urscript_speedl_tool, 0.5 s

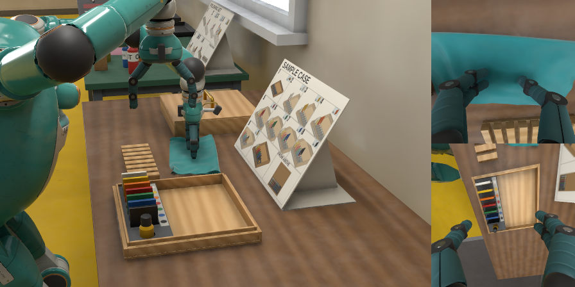R -114 365 1185, 1 100 1, 99 -1 12, 109, tips 0 -64 145, 12 63 147, -12 63 146. L -64 617 1532, 0 100 0, 8 0 -100, 50, tips 0 34 146, 12 -33 147, -12 -33 146. Base. Camera 638, 0 36 93, 100 0 0

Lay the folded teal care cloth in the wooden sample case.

speedl(in_tool([0.000, 0.000, 0.000, 0.00, 0.00, 0.00]), a=5) # right
rq_move(33) # right
set_thumb([0.000, 0.000, 0.000]) # right
set_index([0.000, 0.000, 0.000]) # right
set_middle([0.000, 0.000, 0.000]) # right
speedl(in_tool([0.000, 0.000, 0.010, 0.00, 0.00, 0.00]), a=5) # left
rq_move(174) # left
set_thumb([0.000, -0.008, 0.000]) # left
set_index([0.000, 0.008, 0.000]) # left
set_middle([0.000, 0.007, 0.000]) # left
set_base([0.000, 0.000, 0.000])
